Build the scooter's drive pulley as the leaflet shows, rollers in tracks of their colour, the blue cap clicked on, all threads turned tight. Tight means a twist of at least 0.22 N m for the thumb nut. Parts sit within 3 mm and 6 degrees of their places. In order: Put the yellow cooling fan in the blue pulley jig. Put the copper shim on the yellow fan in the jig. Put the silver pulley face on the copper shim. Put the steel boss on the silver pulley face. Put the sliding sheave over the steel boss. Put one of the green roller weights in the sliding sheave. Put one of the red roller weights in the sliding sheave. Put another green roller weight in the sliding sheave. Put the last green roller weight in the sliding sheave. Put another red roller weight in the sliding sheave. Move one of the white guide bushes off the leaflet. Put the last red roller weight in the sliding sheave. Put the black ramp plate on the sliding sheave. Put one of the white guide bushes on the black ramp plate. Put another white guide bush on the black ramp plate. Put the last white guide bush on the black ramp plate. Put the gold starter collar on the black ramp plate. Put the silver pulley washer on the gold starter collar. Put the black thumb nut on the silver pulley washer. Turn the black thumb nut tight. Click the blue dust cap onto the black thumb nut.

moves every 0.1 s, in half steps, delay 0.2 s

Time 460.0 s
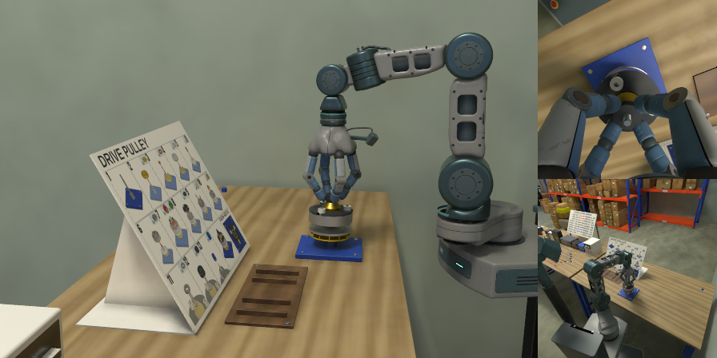C512 R536582607501600500401501488028t500476657i524500657m500523657r477500657e604502587

R500498500500558500500
R500498500500558500500
R500498500500558500500
R500498500500556500500
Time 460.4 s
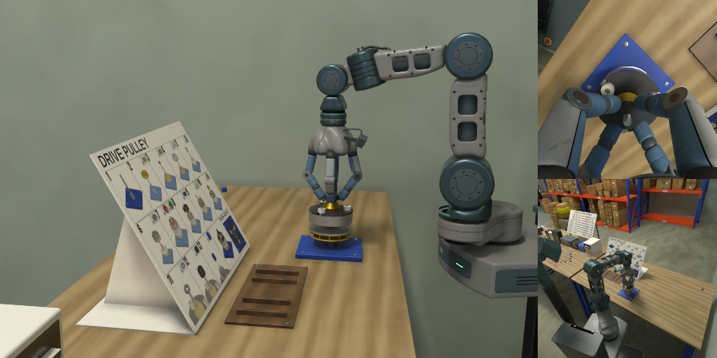C512 R537582607501600500404501529028t500476657i524500657m500523657r477500657e604502586

R500498500500556500500
R500498500500558500500
R500498500500558500500
R500498500500558500500
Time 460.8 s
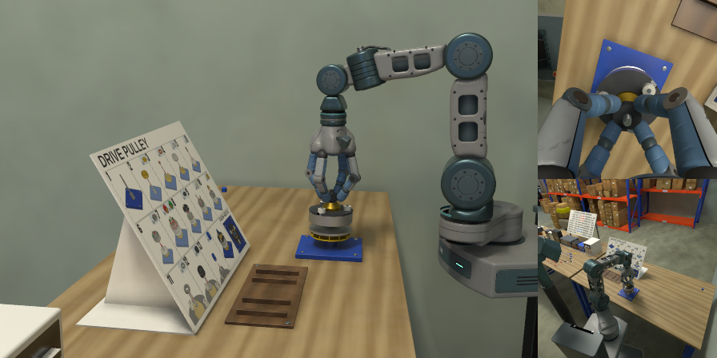C512 R537582607501600500424501565028t500476657i524500657m500523657r476500657e604503586

R500500500500558500500
R498498499500556500500
R498498499500556500500
R500500500502558501500
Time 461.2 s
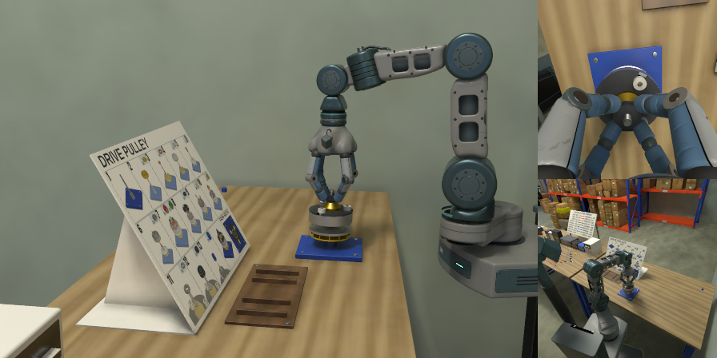C512 R537582607500600500458501591028t500476657i524500657m500523657r476500657e604503586

R500498500502558501500
R498498499500558500500
R498498499500558500500
R500498500500558500500
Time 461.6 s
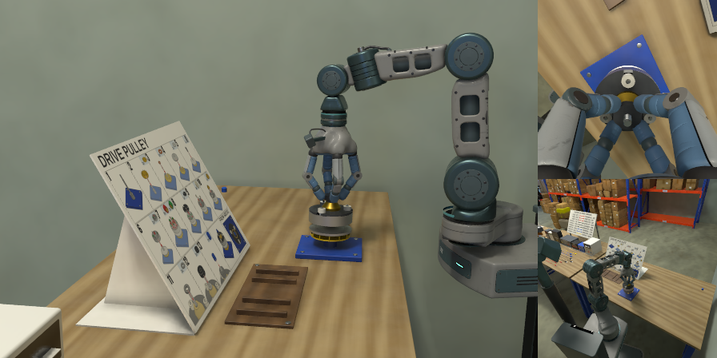C512 R537582607500600500498500600028t500476657i524500657m500523658r476500657e604503586

R500500500500558500500
R498498499500558500500
R498498499500558500500
R500500500500558500500
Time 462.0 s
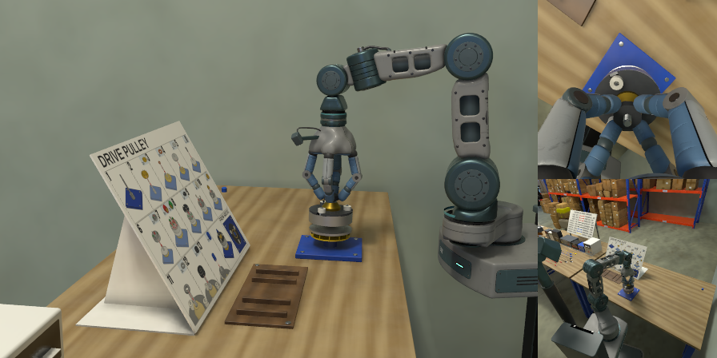C512 R537582607501600500538500592028t500476657i524500657m500524658r476500657e604503585

R500500500500556500500
R500498500500544500500
R500500500500498500500
hold
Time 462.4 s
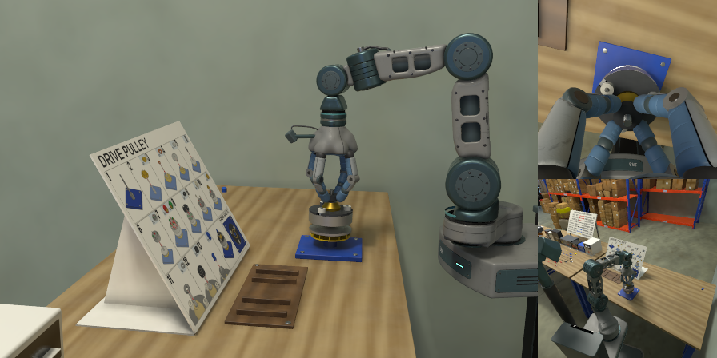C512 R537582607501600500571500571028t500476657i524500657m500524658r476500657e604503585

hold
hold
hold
R500500500500506500500
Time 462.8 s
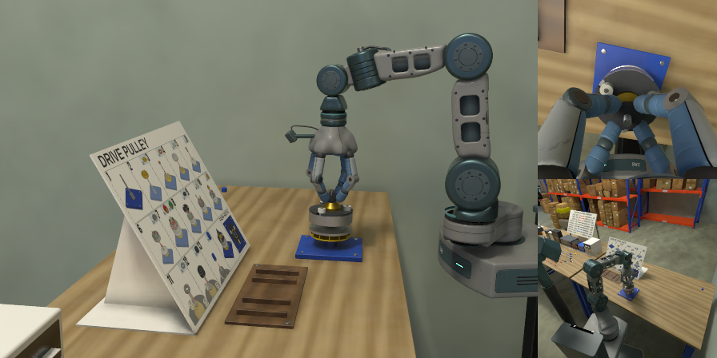C512 R537582607501600500567500574028t500476657i524500657m500524658r476500657e604503585

R500500500500512500500
R500500500500514500500
R500500500500514500500
R500500500500510500500
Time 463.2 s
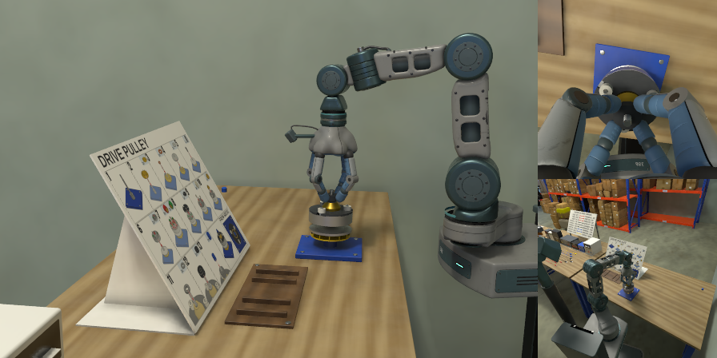C512 R537582607500600500572500570028t500476657i524500657m500524658r476500657e604503585

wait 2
Rt500506498i492500497m500490496r510500496
Rt500502499i497500499m500497499r503500499
Rt500499500i501500500m500501500r499500500
Rt500497500i503500500m500503500r497500500
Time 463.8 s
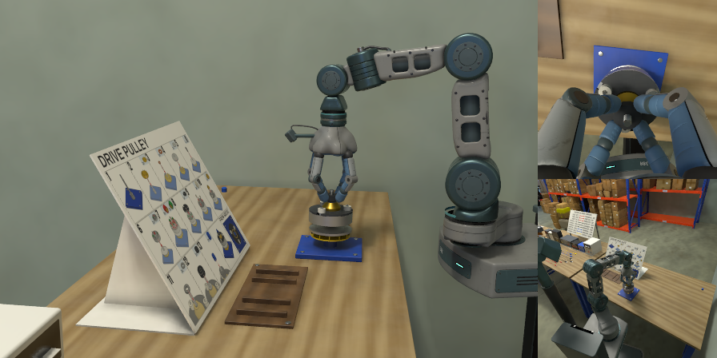C512 R537582607500600500574500568029t500476657i525500657m500524658r476500658e604503585

Rt500495500i505500500m500505500r495500500
Rt500495500i505500500m500506500r494500500
Ri503500500m500504500r496500500
hold
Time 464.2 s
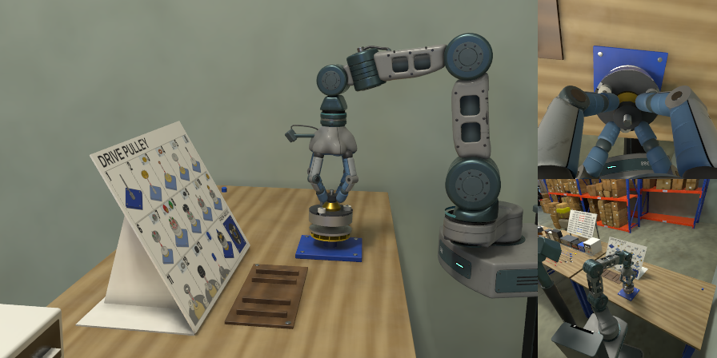C512 R537582607500600500574500567039t500471657i529500657m500529658r471500658e604503585

hold
R500494500
R500484500
R500456500m500499500
R500432500
